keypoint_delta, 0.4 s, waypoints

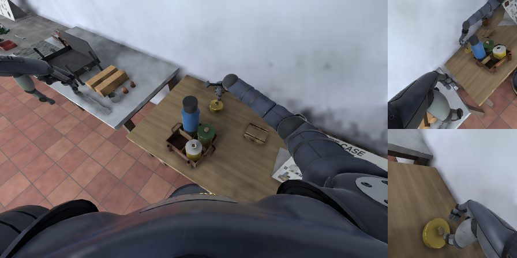R 151 594 579, 1 100 0, -1 0 100, 36, tips 15 21 125, 23 72 125, 6 72 125, -10 40 66, -21 39 60. L -422 304 304, 1 100 0, -71 1 -70, 56, tips 15 -11 125, 24 -82 125, 6 -82 125, -10 -40 66, -21 -40 59. Base. Head -5 60. Camera 704, 0 87 50, 100 0 0

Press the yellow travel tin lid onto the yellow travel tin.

R500506500500500504500500496i501499500m500500500r500500499l500500500 L500501500497500497503500504t501500500i499499500m499501500l500500500 B500500500
